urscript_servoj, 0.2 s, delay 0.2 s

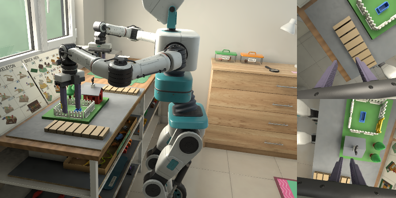R joints 92 39 -80 97 -88 101 -27, 477 -183 215, 1 0 -100, 100 -9 1, 24. L joints 82 51 -76 92 85 -98 7, 500 299 160, 0 0 -100, -53 -85 0, 62. Torso joints 339. Base. Camera 110 1440 641, 4 -94 -34, -100 -6 5
servoj([1.6012, 0.6815, -1.3934, 1.6896, -1.5309, 1.7634, -0.4696]) # right
rq_move(206) # right
servoj([1.4313, 0.8986, -1.3278, 1.5989, 1.4864, -1.7068, 0.1255]) # left
rq_move(131) # left
set_torso([0.339])
set_base([0.000, 0.000, 0.0000])

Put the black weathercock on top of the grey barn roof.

servoj([1.5357, 0.9545, -1.3891, 2.0033, -1.5260, 1.7232, -0.4324]) # right
set_base([0.000, 0.000, 0.0002])
